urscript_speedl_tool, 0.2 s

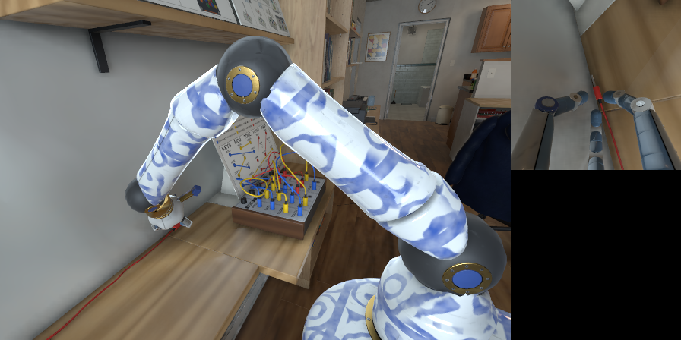R -249 403 608, -9 71 70, 8 71 -70, 27, tips 0 -22 146, 18 11 147, -18 11 146. Base. Camera 459, -2 39 92, 100 4 0

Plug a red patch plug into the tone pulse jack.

speedl(in_tool([-0.074, 0.052, 0.015, 0.00, 0.00, 0.00]), a=5)
rq_move(206)
set_thumb([0.000, 0.000, 0.000])
set_index([0.000, 0.000, 0.000])
set_middle([0.000, 0.000, 0.000])
set_base([0.000, 0.000, 0.00])
